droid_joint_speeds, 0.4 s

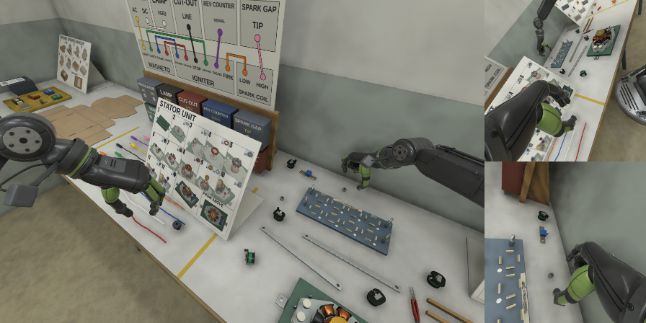R joints 81 45 -96 63 93 -39 -5, 647 -306 863, 1 1 -100, 93 37 1, 41, tips 15 6 121, 15 82 117, 6 43 74, -10 40 67, -21 39 60. L joints 83 81 -74 123 111 -65 -30, 360 249 1005, -1 1 -100, -36 93 1, 33, tips 15 -23 124, 24 -70 125, 6 -71 125, -10 -40 66, -22 -39 59. Torso joints 406. Base. Head 6 41. Camera 107 8 1383, 75 7 -66, 10 -100 0

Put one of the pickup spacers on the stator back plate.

[0.01, -0.02, -0.09, -0.02, 0.06, 0.06, -0.02, 0.81, 0.006, 0.040, -0.024, 0.003, -0.019, 0.002, 0.000, 0.000, 0.000, 0.000, 0.000, 0.000, 0.000, 0.000, 0.000, 0.00, 0.00, 0.00, 0.00, 0.00, 0.00, 0.00, 0.66, 0.000, 0.000, 0.000, 0.000, 0.000, 0.000, 0.000, 0.000, 0.000, 0.000, 0.000, 0.000, 0.000, 0.000, 0.000, 0.002, 0.000, 0.000, 0.000, 0.00, 0.00]
